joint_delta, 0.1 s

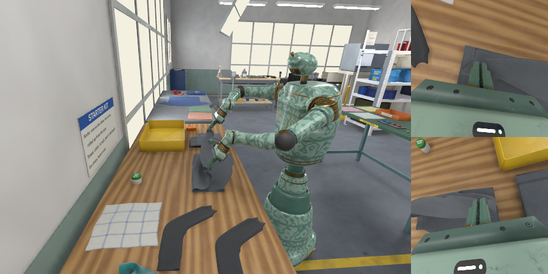R joints 91 46 -97 110 72 -83 100, 560 -206 1024, 59 -2 -81, -5 -100 -1, 4. L joints 76 31 -90 85 61 -70 84, 619 150 930, 58 -4 -81, -6 -100 0, 4. Torso joints 378. Base. Camera 792 1217 1518, -13 -92 -36, -99 13 2

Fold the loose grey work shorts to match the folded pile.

R467516489550417497558497 L479511496528432509540498 B500500500
